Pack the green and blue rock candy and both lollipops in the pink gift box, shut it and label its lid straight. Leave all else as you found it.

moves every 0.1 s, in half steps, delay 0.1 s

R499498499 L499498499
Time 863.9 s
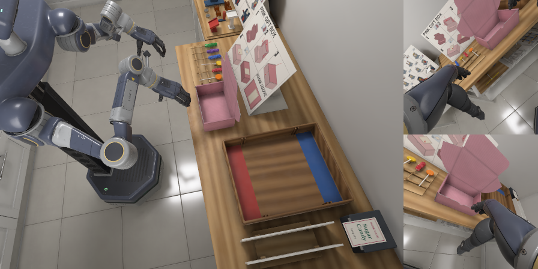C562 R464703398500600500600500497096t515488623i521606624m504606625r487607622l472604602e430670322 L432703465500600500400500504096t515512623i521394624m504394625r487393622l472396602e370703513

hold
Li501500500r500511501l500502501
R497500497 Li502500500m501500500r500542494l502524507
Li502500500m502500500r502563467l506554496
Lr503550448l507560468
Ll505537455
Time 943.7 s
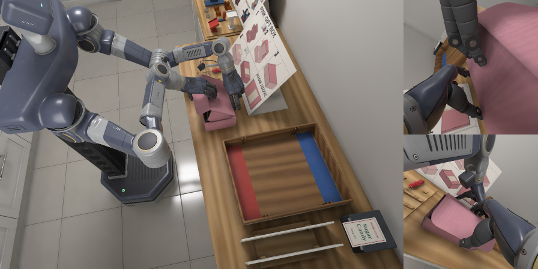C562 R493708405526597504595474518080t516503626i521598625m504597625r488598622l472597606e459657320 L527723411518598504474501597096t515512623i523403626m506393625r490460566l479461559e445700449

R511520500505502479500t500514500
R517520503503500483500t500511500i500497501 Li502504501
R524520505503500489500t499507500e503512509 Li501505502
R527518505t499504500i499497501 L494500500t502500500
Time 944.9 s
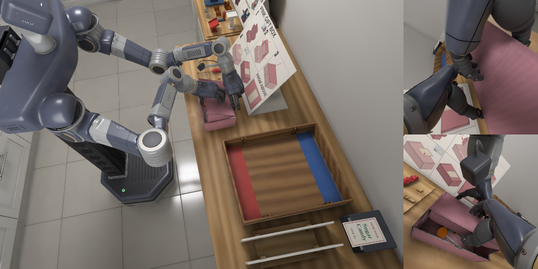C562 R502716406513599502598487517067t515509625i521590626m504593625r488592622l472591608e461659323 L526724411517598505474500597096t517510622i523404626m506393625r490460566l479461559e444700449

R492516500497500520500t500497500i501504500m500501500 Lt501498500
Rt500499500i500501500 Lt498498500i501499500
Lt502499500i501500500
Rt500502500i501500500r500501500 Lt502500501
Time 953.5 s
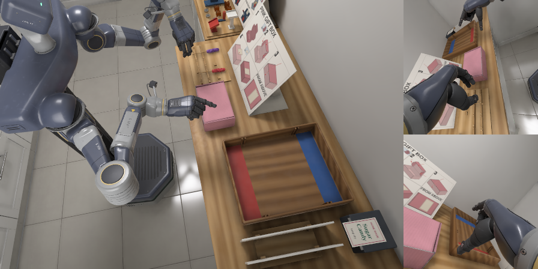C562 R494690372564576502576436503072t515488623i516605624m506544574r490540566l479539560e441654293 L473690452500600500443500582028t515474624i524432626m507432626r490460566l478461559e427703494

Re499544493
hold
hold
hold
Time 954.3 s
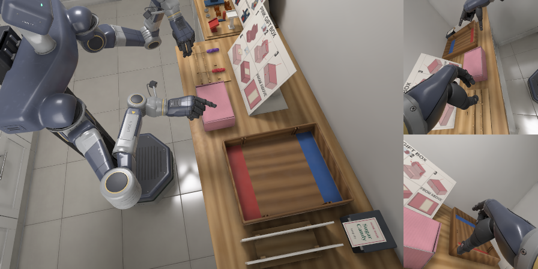C562 R494690372565576502576435504072t515488623i516605624m506544574r490540566l479539560e441660291 L473690452500600500443500582028t515475625i524432625m507432626r490460566l478461559e428703493

B514471505
B518461507
B522454508
B525448509
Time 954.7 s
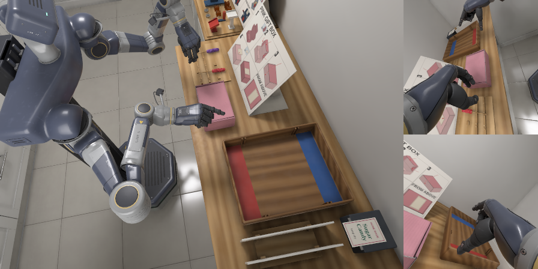C562 R505690359564576503576436505072t515488623i516605624m506544574r490540566l479539560e453660277 L482690438500600500441500581028t515475625i524432625m507432626r490460566l478461559e435703479

B527444510
B527443511
B527444511
B526446510
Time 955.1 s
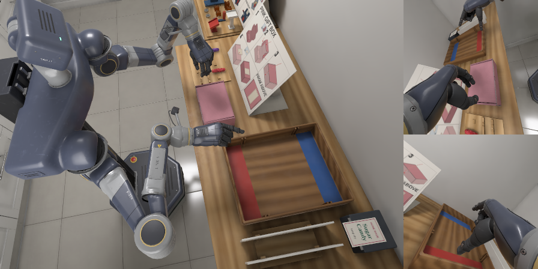C562 R521690340564576505576436507072t515488623i516605624m506544574r490540566l479539560e472660257 L495690418500600500439500579028t515475625i524432625m507432626r490460566l478461559e447704458

B524451509
B520458508
B516466506
B512475504
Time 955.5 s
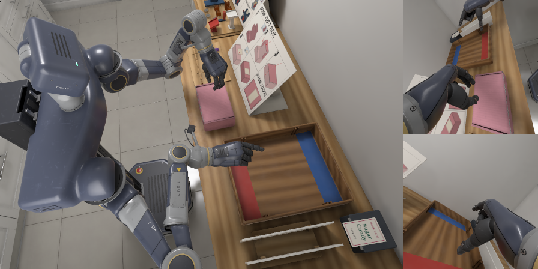C562 R534690325564577507576436509072t515488623i516605624m506544574r490540566l479539560e486660241 L506690403500600501437499577028t515475625i524432625m507432626r490460566l478461559e457704442

B507486503
hold
hold
hold
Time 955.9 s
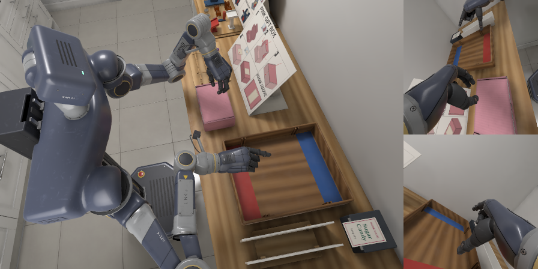C562 R536690323564576507576435510072t515488623i516605624m506544574r490540566l479539560e490660239 L508690401500600500436500577028t515475625i524432625m507432626r490460566l478461559e459704439

hold
hold
hold
hold
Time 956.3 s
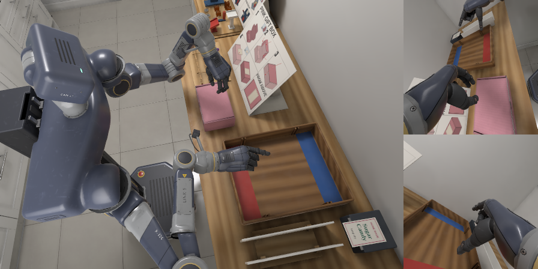C562 R536690323564576507576436510072t515488623i516605624m506544574r490540566l479539560e489660239 L508690401500600500436500577028t515475625i524432625m507432626r490460566l478461559e459704439

hold
R512502486t500502501i499494502
R529506467500504497500t500511501i499485501
R548510449501506496500t501512501i500486501e461506463
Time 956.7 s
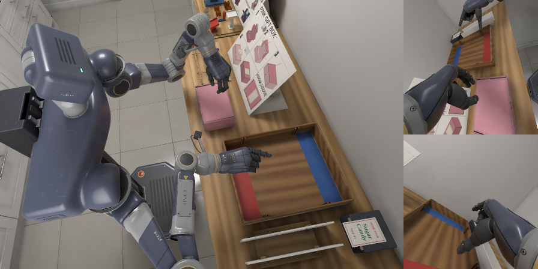C562 R539691320565576506575435509066t515490624i515598626m506544574r490540566l479539560e486660236 L508690401500600500436500577028t515475625i524432625m507432626r490460566l478461559e459703439

R559512437501506496500t500513501i500490500e453500460
R562512432500506497500i500489500e454504467
R562512432500508497500i500489500e461512471
R562512432500508494500t500503498i500490499e468514478
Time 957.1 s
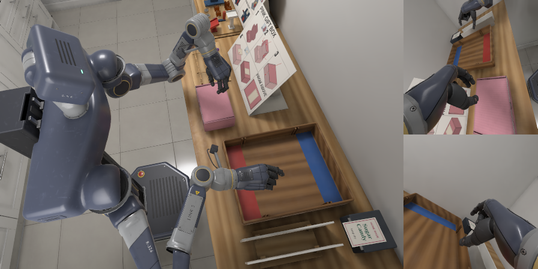C562 R553694305567574503574433505044t515504625i515582626m506544574r490540566l479539560e476661228 L508690401500600500436500577028t515475625i524432625m507432626r490460566l478461559e459703439

R563514433500506494500t500508499i500490499e472510480
R563514433501506496500t500510500i500495500e480514488
R562512432501508496500t500511500i500496500e486518491
R562514432501506496500t500511500i500498500e492518494
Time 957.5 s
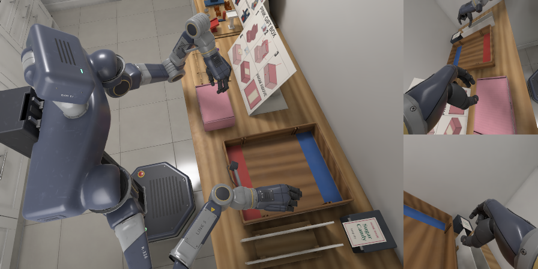C562 R568697290569572500572431500030t515514625i515574625m506544574r490540566l479539560e471664224 L508690401500600500436500577028t515475625i524432625m507432626r490460566l478461559e459704439

R563514433501504496500t500502500i500495500e494518497 Le501500499
R563516433500504497500t501514497i502482496m500500498r500500498l500501498e501518501
R561518433t500501500i500499500m500500501r499500500l500501500e503522503
R559520437500502497500t501515497i501490497m500500499r500500499l500500499e510524507
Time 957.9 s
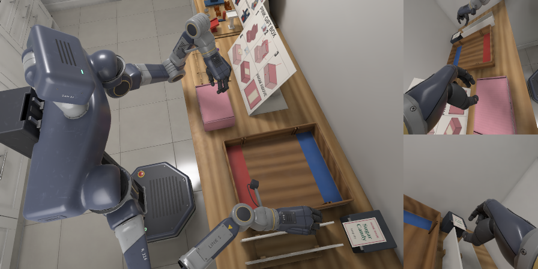C562 R583701275570571498571430498013t515525623i516562623m506543573r490540565l478539559e470668224 L508690401500600500436500577028t515475625i524432625m507432626r490460566l478461559e459704439

R556518440t500497501i499509502m500500501r500500501l500500501
R543516456500500500500
R527508471
R512502486
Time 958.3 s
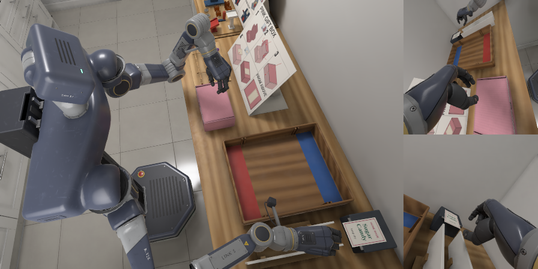C562 R593705264570571498571430498019t515523624i515570625m506544574r490540566l478539559e472672225 L508690401500600500436500577028t515475625i524432625m507432626r490460566l478461559e459704439

hold
hold
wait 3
R499496501
hold
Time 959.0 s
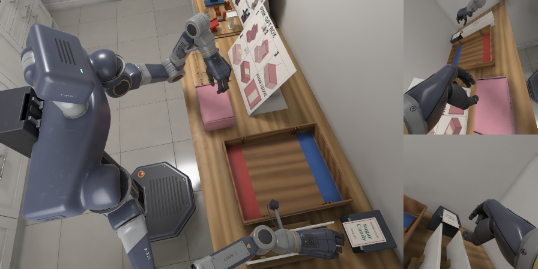C562 R593705264571571498571429498020t515522624i515571625m506544574r490540566l478539559e472672225 L508690401500600500436500577028t515475625i524432625m507432626r490460566l478461559e459704439

R497496503
hold
hold
hold
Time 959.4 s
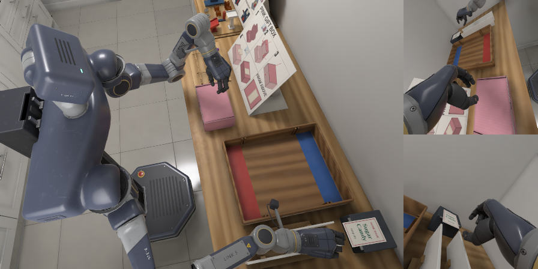C562 R593705264571571498571429498020t515522624i515571625m506544574r490540566l478539559e472672225 L508690401500600500436500577028t515475625i524432625m507432626r490460566l478461559e459704439

R514516503
R532534508
R542546512501498499500
R546548511e536548537
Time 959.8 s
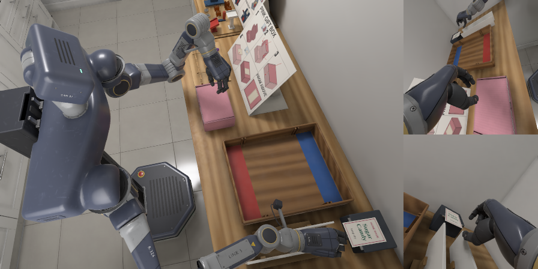C562 R600711265571571499571429498020t515522624i515571625m506544574r490540566l478539559e477679230 L508690401500600500436500577028t515475625i524432625m507432626r490460566l478461559e459704439

R545542512e537542542
R542530512e535536542
R538520508
R534510506
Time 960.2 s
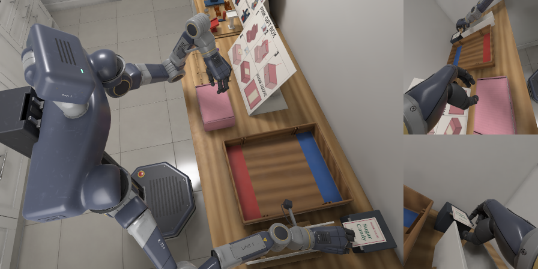C562 R610719267571571499571429498020t515522624i515571625m506544574r490540566l478539559e484687238 L508690401500600500436500577028t515475625i524432625m507432626r490460566l478461559e459704439

R532504508
R528502506
R514500503
R501498501
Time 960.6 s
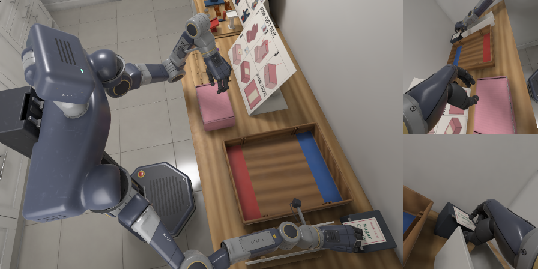C562 R616721268571571499571429498020t515522624i515571625m506544574r490540566l478539559e488689244 L508690401500600500436500577028t515475625i524432625m507432626r490460566l478461559e459704439

R497496500
Rt500505500i500496500
Ri500495500
Rt500505500i500495500
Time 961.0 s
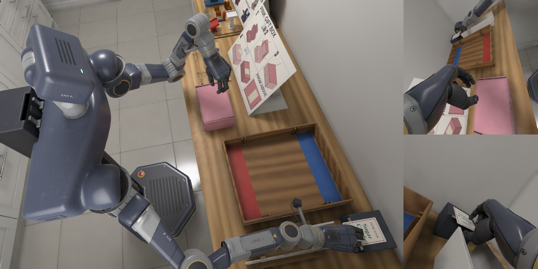C562 R616720268571570499570429498015t515525624i515568625m506543574r490540566l478539559e488689244 L508690401500600500436500577028t515475625i524432625m507432626r490460566l478461559e459704439

Rt500504500i500495500
Rt500504500i500495500
Rt499504500i500495500
Rt499504500i500495500
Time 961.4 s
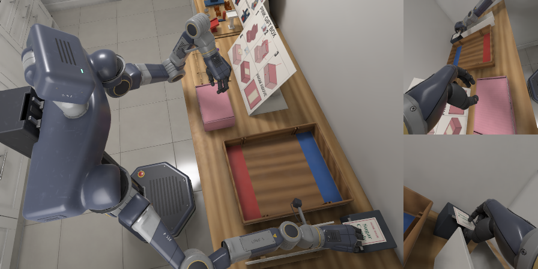C562 R616720268571570499570429498008t515530624i515562626m506543574r490540566l478539559e488689244 L508690401500600500436500577028t515475625i524432625m507432626r490460566l478461559e459704439

Rt500504500i501495500
Rt500504500i501494500
Rt500504500i500494500
Rt500504500i500494500
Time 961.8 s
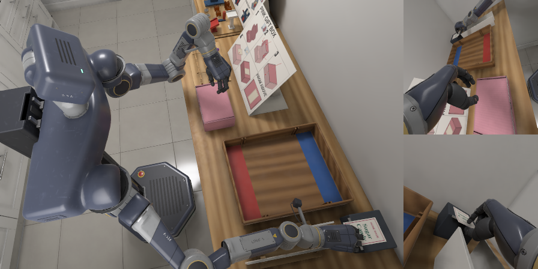C562 R616720268571570499570429498000t515535624i516556626m506543574r490540566l478539559e488689244 L508690401500600500436500577028t515475625i524432625m507432626r490460566l478461559e459704439

Rt500501500i500497499
Rt500505498i501494497m500500499r500500499l501500499
Rt501507497i502492496m500500497r500500497l501500497
hold
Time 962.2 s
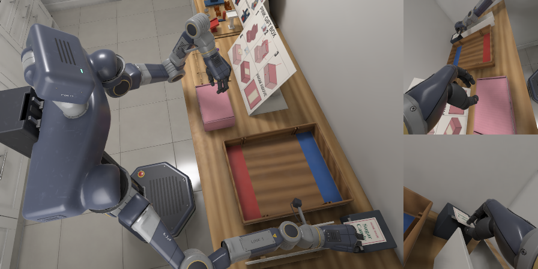C562 R616720268571570499570429498000t515537624i516555626m506544573r490540565l479539558e488689244 L508690401500600500436500577028t515475625i524432625m507432626r490460566l478461559e459704439

Ri501492497m500500497r500500497l501500497
Rt500503500m500500497r500500497l500500498
Rt500502500m500500497l500500498
Rm500500497r500500497l500500498
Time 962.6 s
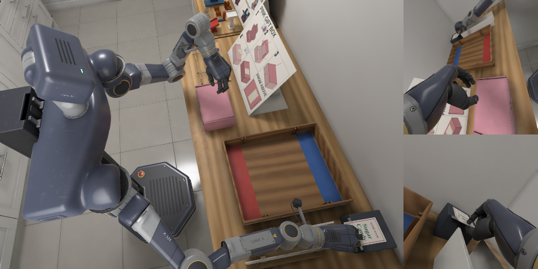C562 R616720268571570499570429498000t515537624i516555625m506544569r490540561l479539555e488689244 L508690401500600500436500577028t515475625i524432625m507432626r490460566l478461559e459704439

R499498501m500500497l500501498
R499486501499500496500
R500470500499500490500m500501498r500501499l500501499
R501460501500498486500t501504499m500501498l500501499
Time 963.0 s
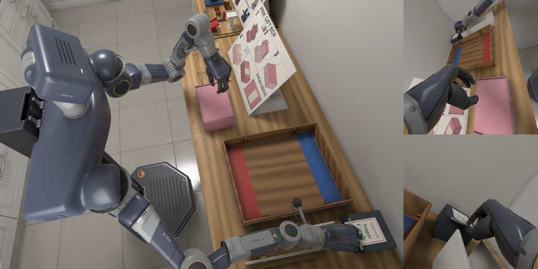C562 R617717268574568498568426498000t515538624i517551624m506544566r490540559l478541553e488690244 L508690401500600500436500577028t515475625i524432625m507432626r490460566l478461559e459704439

R500452503500500480500t501505498i501497499r500501499e493530510
R501446504499500476500r499501499
R500442511499500473500
R492442530500500477500t500504499i500497499r500501499
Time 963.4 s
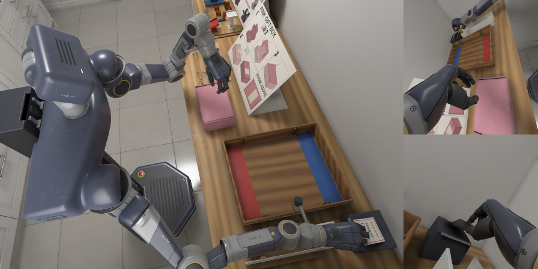C562 R618706269584555498555416499000t516539623i517551624m506545564r490542558l478541552e486698246 L508690401500600500436500577028t515475625i524432625m507432626r490460566l478461559e459704439

R482442551500500480500
R459450562500500486500
R438464565t501504499e482506484
R423478558e474504475
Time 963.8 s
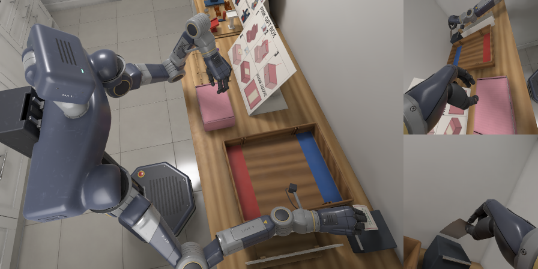C562 R610695282589546499546411499000t515539623i517551624m506545564r490542557l478541552e483700245 L508690401500600500436500577028t515475625i524432625m507432626r490460566l478461559e459704439

R414488552e468510475
R411494549499498501500e466514480
R411494549e469514482
R411492547500498503500e473514487
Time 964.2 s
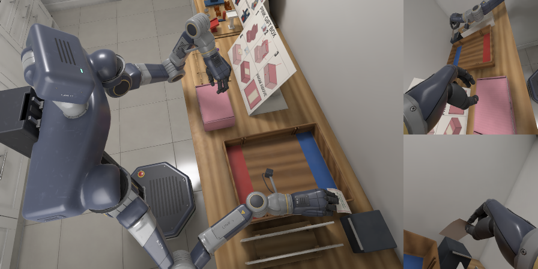C562 R591693293589546499546411499000t515539623i517551624m506545564r490542557l478541552e476703240 L508690401500600500436500577028t515475625i524432625m507432626r490460566l478461559e459704439

R410494548e476516493
R411494549500498503500e479516498
R411494549e483516503
R411494549e486518505
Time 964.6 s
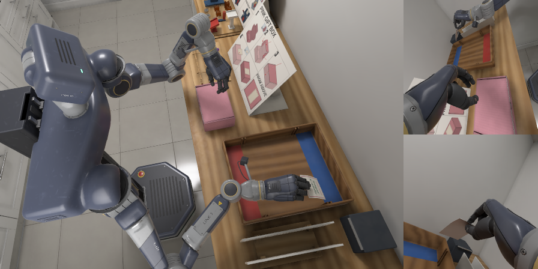C562 R572691304588547500547412500000t515539623i517551624m506545564r490542557l478541552e471707239 L508690401500600500436500577028t515475625i524432625m507432626r490460566l478461559e459704439

R411494547500498503500e490520510
R410494548e495520515
R411494549e501520521
R414494549499498501500e507522527
